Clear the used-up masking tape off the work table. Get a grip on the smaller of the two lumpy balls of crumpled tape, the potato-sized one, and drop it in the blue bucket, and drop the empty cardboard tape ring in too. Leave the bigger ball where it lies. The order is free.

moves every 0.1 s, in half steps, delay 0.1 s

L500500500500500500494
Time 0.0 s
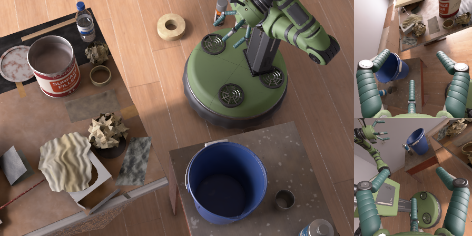C566 R479863582540532414408509461102e495895661 L547849479430555456448502585102e634862477

L496514498499502498500
L486538496497506497485
L474570491496512493500
L460596487494516490488
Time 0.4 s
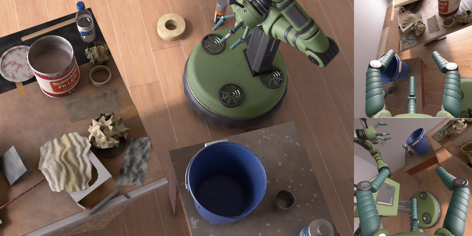C566 R479863582540532414408509461102e495895661 L545856478429556458452505587082e632866473

L447612487493522485500
L438616492490526485488
L429614497489530483500
L425610501487530482488
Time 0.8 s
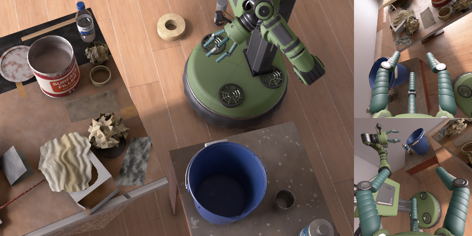C566 R479863582540532414408509461102e495895661 L536873476428560464464512592063e622880463

L419606503488532479500
L413600505488532479489
L406594509488532479500
L398590510489532481489
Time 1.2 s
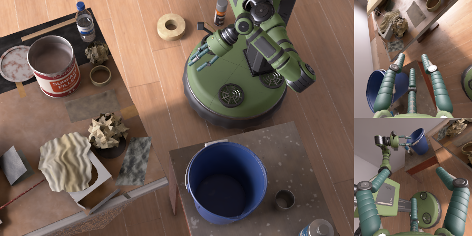C566 R479863582540532414408509461102e495895661 L521890477430566473484523596042e614885460

L394582514489530481500
L389574518490530482494
L386568523489528483500
L383562526490526485500
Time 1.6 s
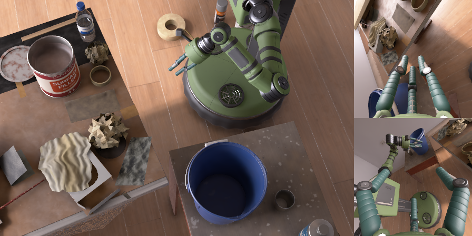C566 R479863582540532414408509461102e495895661 L503903480433572481504529596026e590897456

L383556528491520486500
L381550530494514490500
L381548533496508495500
L379546534
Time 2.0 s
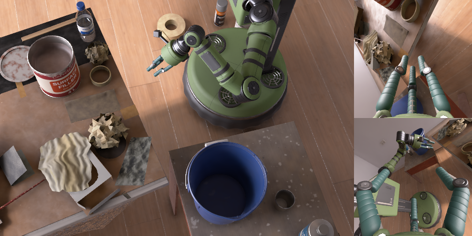C566 R479863582540532414408509461102e495895661 L482912485437576485516532593026e568906462

L380546538
L382548540
L390552540
L400556540
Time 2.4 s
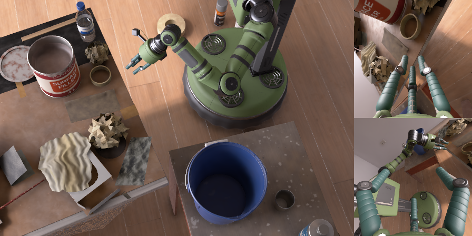C566 R479863582540532414408509461102e495895661 L460921493436576485517533593026e552911471

L422554535
L444548526
L468534514
L485520504
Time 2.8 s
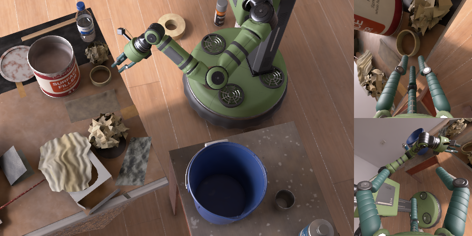C566 R479863582540532414408509461102e495895661 L451928498436575485517533593026e544913477

hold
hold
hold
hold
hold
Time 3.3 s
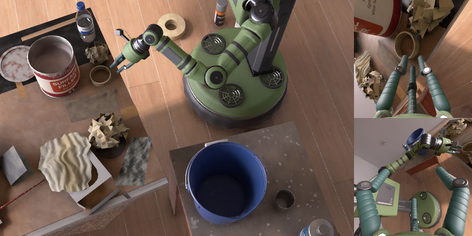C566 R479863582540532414408509461102e495895661 L450929498436575485516533593026e544914478

L488518495
L475536489500500497500
L467548489
L468542490500500500491
L479530494
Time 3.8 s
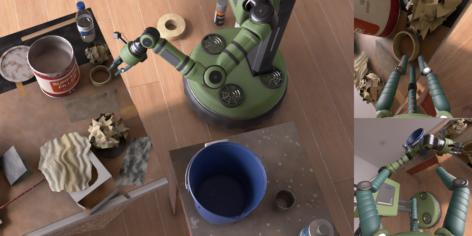C566 R479863582540532414408509461102e495895661 L446936496437576485517532593026e543916480

L490518498
hold
hold
hold
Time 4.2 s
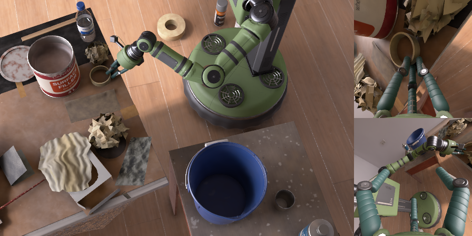C566 R479863582540532414408509461102e495895661 L445938496436575485517533593017e543917480

L500502500500500500483
hold
hold
hold
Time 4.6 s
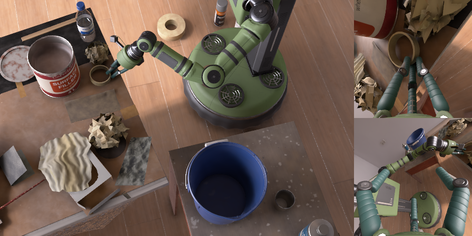C566 R479863582540532414408509461102e495895661 L445938496436575485517533593007e543917480

L500496500
L502478499
L506456498
L519432494
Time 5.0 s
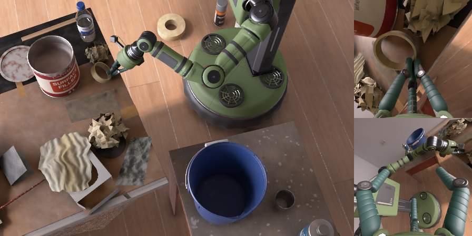C566 R479863582540532414408509461102e495895661 L445935496436575485517533593006e542915480

L530424493
L536434490
L532454491
L522476495
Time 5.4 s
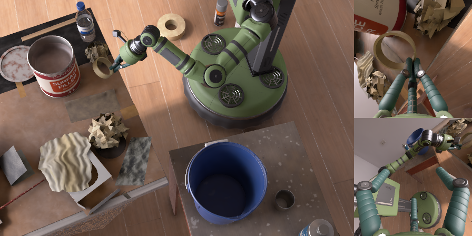C566 R479863582540532414408509461102e495895661 L450924495436575485517533593006e544911477

hold
hold
hold
L516492481500496500500
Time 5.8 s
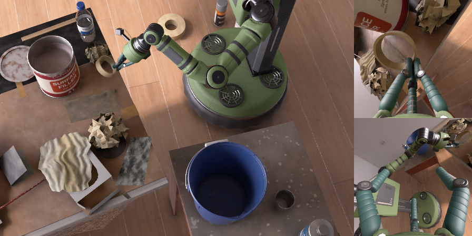C566 R479863582540532414408509461102e495895661 L452923494436576485516533593006e545910476

L533486462500492500500
L557474434500486500500
L572468418500482500500
L583462406500478500500
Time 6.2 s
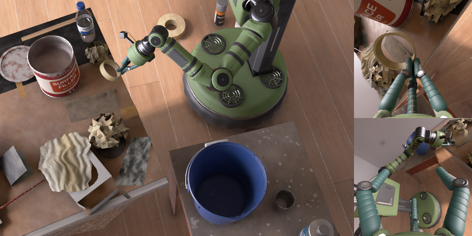C566 R479863582540532414408509461102e495895661 L459919485437575480510533594006e551909471

L586460404497476500500
L588460402497472500500
L586460404498470501500
L586460404498468501500
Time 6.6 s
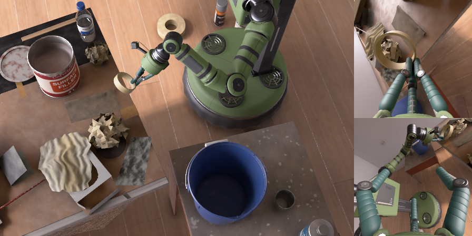C566 R479863582540532414408509461102e495895661 L474912469440575470496534594006e564906463

L586460401498468501500
L586462401498468501500
L588464400498466501500
L589466401498466501500
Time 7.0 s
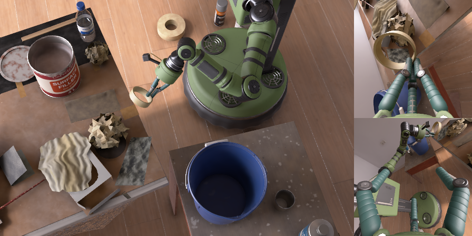C566 R479863582540532414408509461102e495895661 L489906452446574459478534591006e576901459

L589468401497466500500
L589472401497466500500
L591474400498464501500
L591478400498464501500
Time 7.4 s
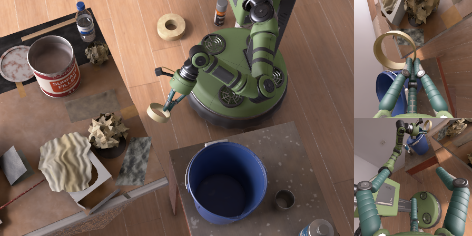C566 R479863582540532414408509461102e495895661 L504901435455573448460535584006e588897456

L592480399498466501500
L591486400498468501500
L592490399498468501500
L592498399498468501500
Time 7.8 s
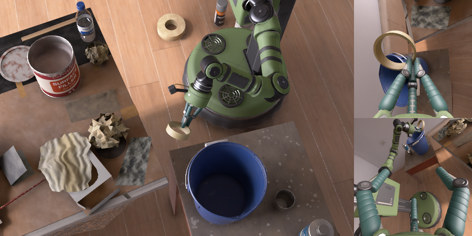C566 R479863582540532414408509461102e495895661 L520898418466572440444535575006e599892456

L592504399498470501500
L591514400498472501500
L589520401498474501500
L589532404497476500500
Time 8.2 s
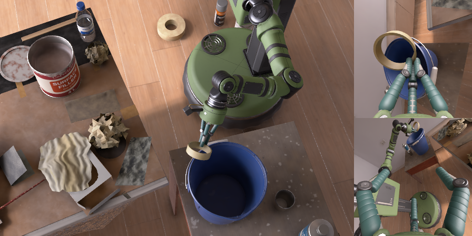C566 R479863582540532414408509461102e495895661 L537900399477572434430535563006e609887458

L586542406497478500500
L580550414497484500500
L570554425
L555550441
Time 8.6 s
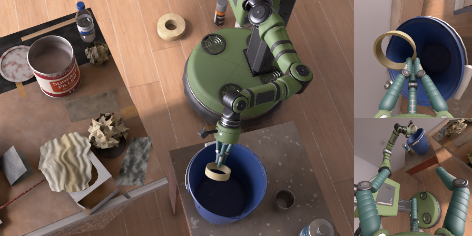C566 R479863582540532414408509461102e495895661 L549908386483571432425536556006e617883461

L540540458500500500540
L522524476500500500540
L509512489500500500540
L502504499500500500525
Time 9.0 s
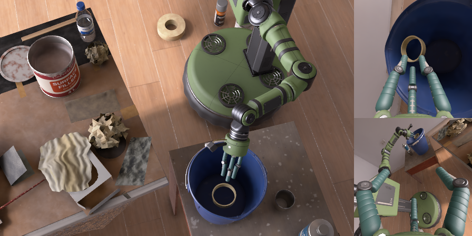C566 R479863582540532414408509461102e495895661 L554913380483571432425536556052e619882462

hold
hold
L500500500
hold
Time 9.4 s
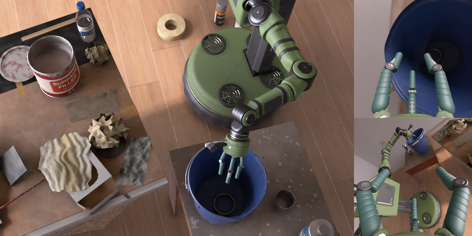C566 R479863582540532414408509461102e495895661 L554913380483571432425536556054e619882462

hold
L488482513498502501503e497510497
L473462530498506501508e499508498
L454442557498512501500
L440434577500518500504
L428440595502522499500
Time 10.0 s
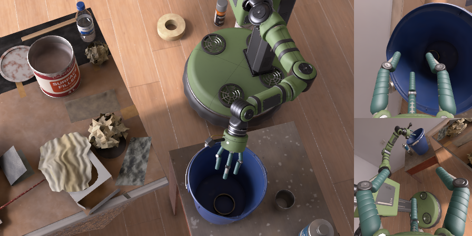C566 R479863582540532414408509461102e495895661 L549907386479570432427536559065e618883461

L423450604502524499505
L420464610502526499500
L418474611501528502505
L417484612503530500500
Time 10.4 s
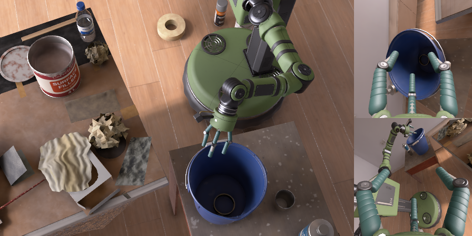C566 R479863582540532414408509461102e495895661 L536898404471571436437536569075e614884460

L417490612502532499505
L416498615502532499500
L417502615500532500504
L416508615500532500500
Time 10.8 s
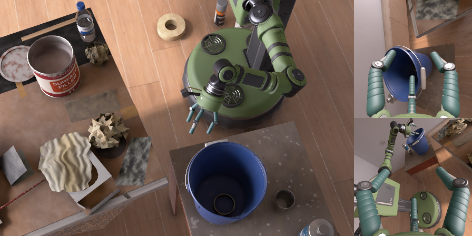C566 R479863582540532414408509461102e495895661 L522897423460571443450535579085e606889457

L415510613502534499505
L414514612502534499500
L414516612502536499505
L414520612502536499500e420530502
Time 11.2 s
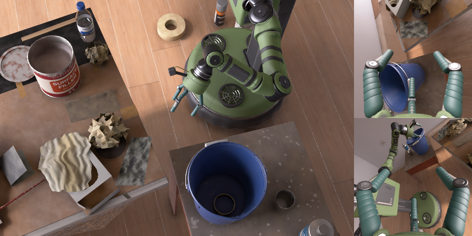C566 R479863582540532414408509461102e495895661 L508898442450572452467535587095e592896456

L415522611502534499504
L415524611500534500500
L414526609500534500500
L414530609501534502500
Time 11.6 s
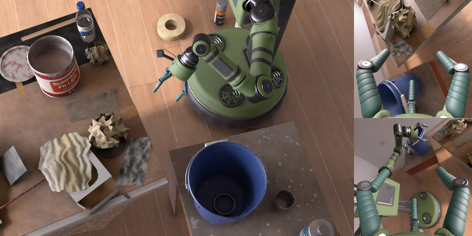C566 R479863582540532414408509461102e495895661 L493902461442572463485535592102e578900458

L413532608503532500500
L412534606503532500500
L412534606502530499500
L412538603500530500500
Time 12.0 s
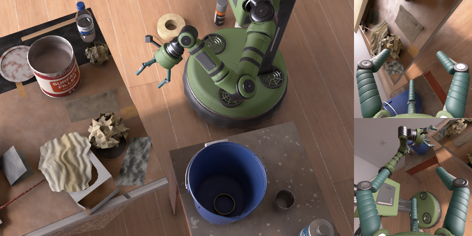C566 R479863582540532414408509461102e495895661 L478908479436573476503534594102e563905463

L411538602500528500500
L409540597500526500500
L408542596500526500500
L406544593501524502500
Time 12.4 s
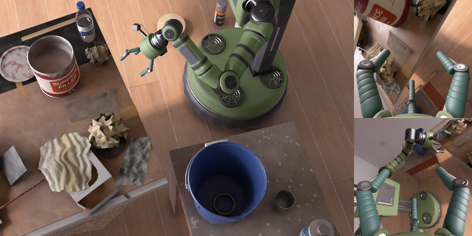C566 R479863582540532414408509461102e495895661 L463914497433573486519534592102e549908472

L405548588501520502500
L405546580501512502500
L412544572
L426536555
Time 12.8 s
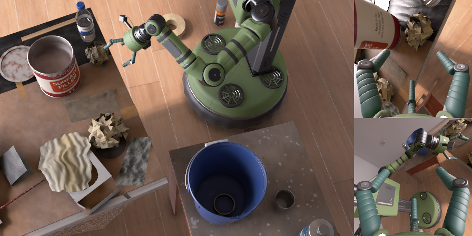C566 R479863582540532414408509461102e495895661 L447922511432573494529534590102e538911483

L444528539
L467516520
L485508507
hold
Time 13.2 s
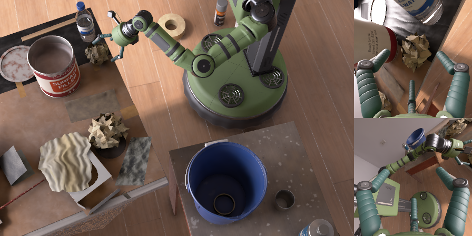C566 R479863582540532414408509461102e495895661 L438927518432573494529534590102e533911489

hold
hold
hold
L488512502500502500500
L475526505
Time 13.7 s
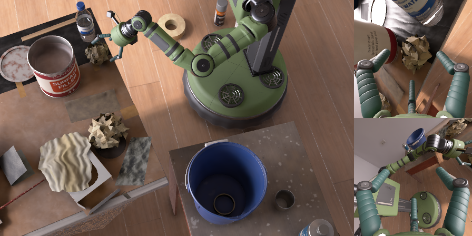C566 R479863582540532414408509461102e495895661 L437928518432573495529534590102e533911489

L464540507
L460544505
L466538503
L473530499498500501460
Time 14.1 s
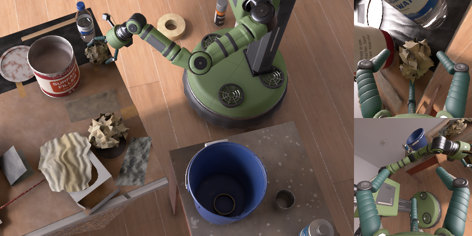C566 R479863582540532414408509461102e495895661 L430935519432573495529534589102e530913494

L482516500498500501460
L489508499500500500460
L494502500500500500460
L497502500500500500490
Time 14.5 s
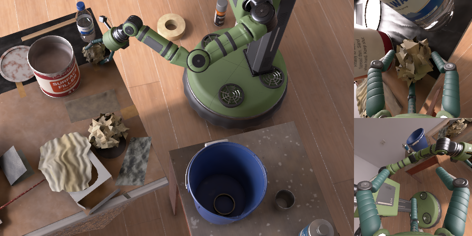C566 R479863582540532414408509461102e495895661 L429936519432573495529534589082e529913495

L497502500500500500490
L497498500500500500490
L500480500499500498490
L504458499499500498490
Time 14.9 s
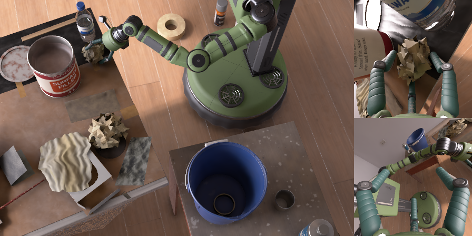C566 R479863582540532414408509461102e495895661 L428935519432573494529534589077e529913495

L519436494500500500490
L535428489500500500490
L541438486500500500490
L538456486500500500490
